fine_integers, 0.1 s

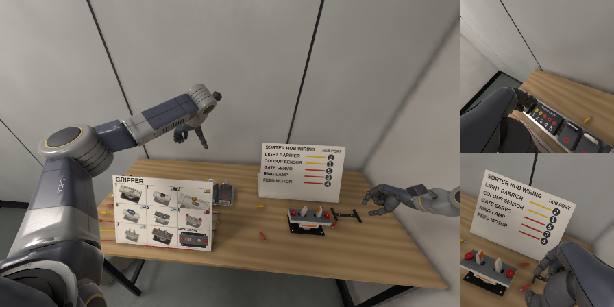R 568 -379 249, -4 34 -94, 99 11 0, 15, tips 15 26 124, 15 68 125, 6 44 74, -10 40 66, -22 39 60. L 636 284 383, 13 -8 -99, -36 -93 3, 96, tips 15 12 123, 21 -106 124, 4 -106 125, -13 -107 122, -28 -104 102. Base. Camera 119 18 754, 77 18 -61, 22 -98 0
56843,-37856,24867,-19077,-21328,-3369,1513,1476,2572,12391,1493,6817,12491,617,4353,7390,-1002,4017,6584,-2166,3920,5954,63588,28376,38344,30253,-5630,2263,9600,1502,1199,12308,2110,-10565,12424,399,-10619,12530,-1255,-10690,12154,-2815,-10437,10222,0,0,0

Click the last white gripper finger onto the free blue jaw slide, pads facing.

56725,-38121,25013,-19063,-21315,-3349,1486,1490,2563,12394,1466,6793,12487,632,4322,7362,-1004,4021,6523,-2158,3957,5894,63622,28384,38365,30238,-5625,2270,9600,1501,1195,12310,2112,-10563,12425,399,-10616,12531,-1257,-10692,12153,-2816,-10435,10223,-17,20,5
